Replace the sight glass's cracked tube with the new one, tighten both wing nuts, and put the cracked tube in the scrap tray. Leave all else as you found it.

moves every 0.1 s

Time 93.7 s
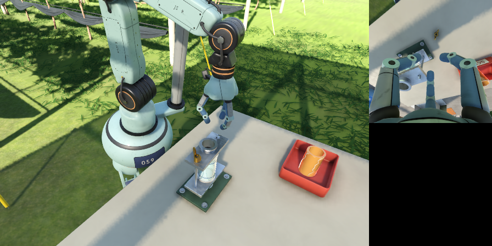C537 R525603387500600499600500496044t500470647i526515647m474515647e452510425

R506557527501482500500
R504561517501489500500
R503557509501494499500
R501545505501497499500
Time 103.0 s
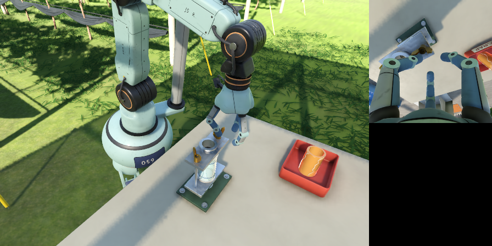C537 R529598366500600500599500486044t500474645i528516646m472516646e464511417

R492501520t500495502
R503500522t500493502
R514500517t500492502
R521501508t500495501
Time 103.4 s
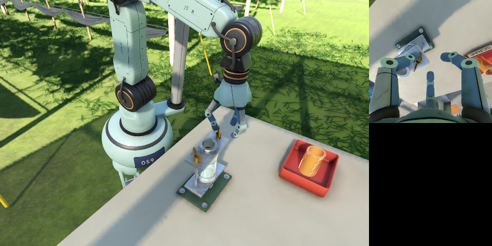C537 R531598373500600500599500486051t500464647i528516646m472516646e461511420

R521501494
R515501484
R503501479t500505500
R493500479t500506499
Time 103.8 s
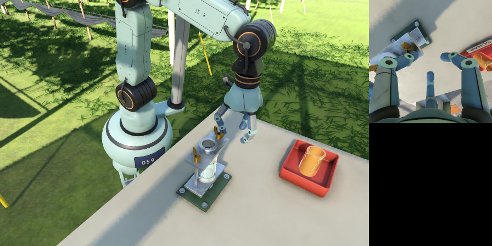C537 R535598367500600500599501485050t500465647i528516646m472516646e467512415

R484500486t500506499
R478501497500498500500
R480500510500494500500
R486500520500489500500
